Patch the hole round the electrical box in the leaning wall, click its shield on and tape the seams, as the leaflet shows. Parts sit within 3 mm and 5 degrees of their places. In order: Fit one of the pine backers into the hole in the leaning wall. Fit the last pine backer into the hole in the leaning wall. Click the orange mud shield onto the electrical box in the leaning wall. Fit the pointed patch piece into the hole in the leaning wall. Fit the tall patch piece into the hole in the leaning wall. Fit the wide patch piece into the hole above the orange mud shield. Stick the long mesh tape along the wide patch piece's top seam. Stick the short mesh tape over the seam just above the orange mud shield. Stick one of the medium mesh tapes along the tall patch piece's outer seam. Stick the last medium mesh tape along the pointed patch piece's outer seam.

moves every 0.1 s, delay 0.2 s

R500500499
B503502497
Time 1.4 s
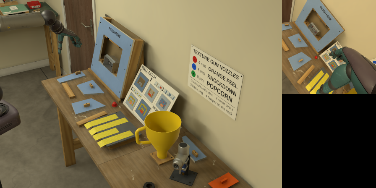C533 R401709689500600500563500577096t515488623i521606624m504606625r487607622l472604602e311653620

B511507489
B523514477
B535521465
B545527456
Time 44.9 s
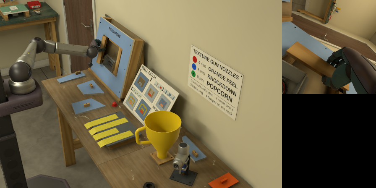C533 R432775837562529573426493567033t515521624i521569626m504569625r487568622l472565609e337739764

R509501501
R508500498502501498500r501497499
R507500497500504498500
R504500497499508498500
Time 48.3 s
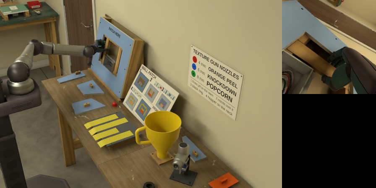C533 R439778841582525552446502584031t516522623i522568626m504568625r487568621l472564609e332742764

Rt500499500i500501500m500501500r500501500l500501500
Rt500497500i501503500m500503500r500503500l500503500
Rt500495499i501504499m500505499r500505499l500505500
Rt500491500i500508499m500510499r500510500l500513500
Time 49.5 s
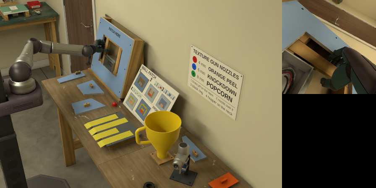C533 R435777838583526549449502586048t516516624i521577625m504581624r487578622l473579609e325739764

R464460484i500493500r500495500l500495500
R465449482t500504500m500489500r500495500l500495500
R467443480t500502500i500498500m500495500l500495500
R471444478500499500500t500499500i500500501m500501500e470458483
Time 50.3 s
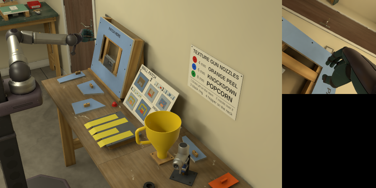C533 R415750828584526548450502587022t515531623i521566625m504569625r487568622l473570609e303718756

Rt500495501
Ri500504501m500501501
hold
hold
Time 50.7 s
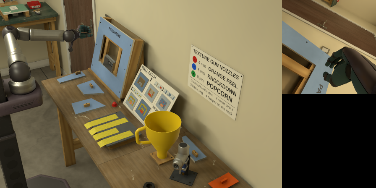C533 R413745826583526549449502586024t515527624i521567625m504567625r487568622l473570609e302715754

hold
hold
R499499498
hold
R498499499
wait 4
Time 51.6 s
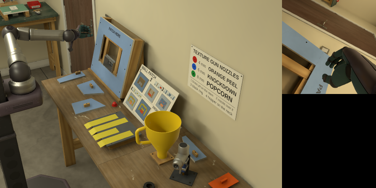C533 R413745826583526549449502586025t515527624i521567625m504567625r487568622l473570609e301715754

B500499500
B500495500
B500489500
R501498497 B500482500
B500476500
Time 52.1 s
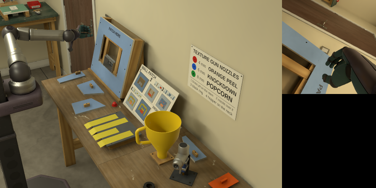C533 R414745825583526549449502586025t515527624i521567625m504567625r487568622l473570609e302715752

B499471500
B499465500
B500460500
R499499498 B500455500
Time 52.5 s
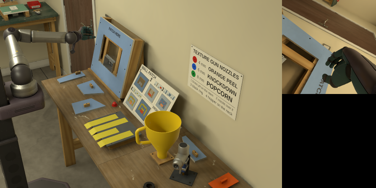C533 R420745813583526549449502586025t515527624i521567625m504567625r487568622l473570609e308715743

B500450499
B500445499
B500441500
B500438500
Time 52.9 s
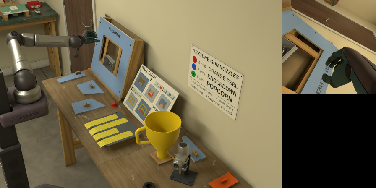C533 R431745794583526549449502586025t515527624i521567625m504567625r487568622l473570609e318715725

B499434500
B499431499
B499428500
B500426500
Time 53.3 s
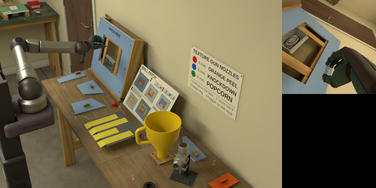C533 R444745770583526549449502586025t515527624i521567625m504567625r487568622l473570609e331715702

B500423500
B500422499
B499421499
B499421500
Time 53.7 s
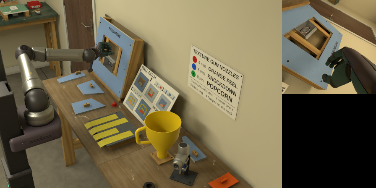C533 R460745743583526549449502586025t515527624i521567625m504567625r487568622l473570609e346715675

B500421500
B500421500
B500422499
B499424499
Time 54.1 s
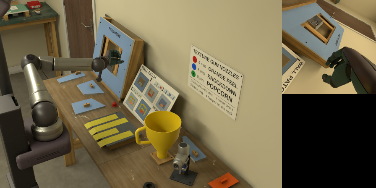C533 R474745718583526549449502586025t515527624i521567625m504567625r487568622l473570609e362715647

B500426500
B500428500
B500430500
B499434499
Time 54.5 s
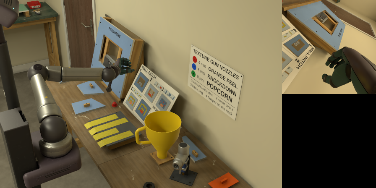C533 R489745692583526549449502586025t515527624i521567625m504567625r487568622l473570609e377715620

B499437500
B500441500
B500445500
B500450499
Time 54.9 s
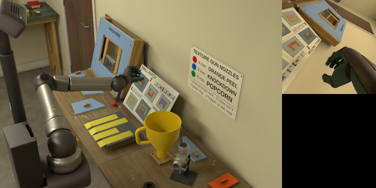C533 R502745669583526549449502586025t515527624i521567625m504567625r487568622l473570609e390715598

B499455499
B500460500
B500465500
B500471500
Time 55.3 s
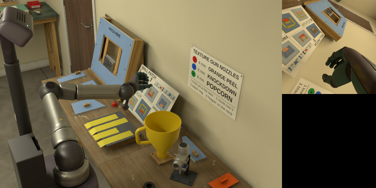C533 R512745652584526548449502586025t515527624i521567625m504567625r487568622l473570609e400715581

B500477500
B500483500
B500489500
B500495500
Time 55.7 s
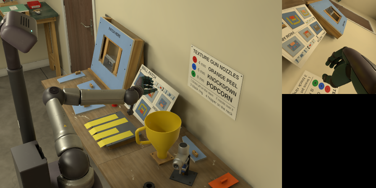C533 R517745643584526549449502586025t515527624i521567625m504567625r487568622l473570609e405715572

B507498500
B521499500
B537498500
B545497500
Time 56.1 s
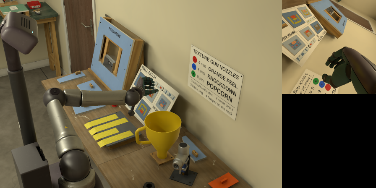C533 R519744643584525549449502586025t515527624i521567625m504567625r487568622l473570609e408715572

B544497500
B532498500
B515499500
hold
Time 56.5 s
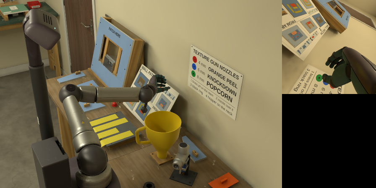C533 R537746651584526548449502586025t515527624i521567625m504567625r487568622l473570609e423715580

hold
hold
hold
hold
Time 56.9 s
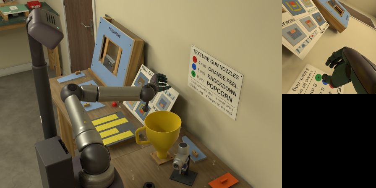C533 R535744651584525549449502586025t515527624i521567625m504567625r487568622l473570609e423715580

hold
hold
hold
R506504489504502506500
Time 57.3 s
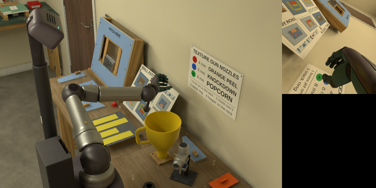C533 R536745651584526548449502586025t515527624i521567625m504567625r487568622l473570609e424715580

R513509480509504513500
R523513470514507520500
R529514466516508525500
R535511465517510528500e538478503
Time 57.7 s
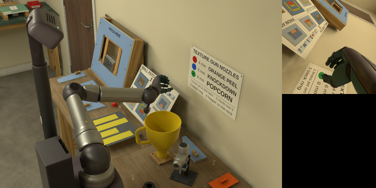C533 R539748646582531548453490588025t515527624i521567625m504567625r487568622l473570609e427713581

R539508465517511530500e544477502
R543504466516512531500e547475499
R546502467515513531500e550473496
R548500467514514532500e550472492
